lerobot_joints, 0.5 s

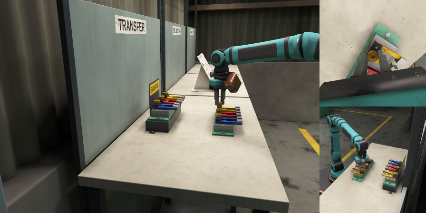R joints 55 3 97 0 81 -168, 421 -508 82, 0 0 -100, -92 -40 0, 27. Base. Camera 869 699 406, -11 -96 -26, -99 12 -2
{"j1.pos": 54.7, "j2.pos": 2.7, "j3.pos": 96.6, "j4.pos": 0.0, "j5.pos": 80.9, "j6.pos": -168.2, "grip.pos": 24, "forward.pos": 0.0, "left.pos": 0.0, "turn_left.pos": 0.0}

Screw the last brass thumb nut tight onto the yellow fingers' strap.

{"j1.pos": 54.8, "j2.pos": 2.8, "j3.pos": 96.8, "j4.pos": 0.1, "j5.pos": 80.7, "j6.pos": -138.8, "grip.pos": 1, "forward.pos": 0.1, "left.pos": -0.1, "turn_left.pos": 0.0}
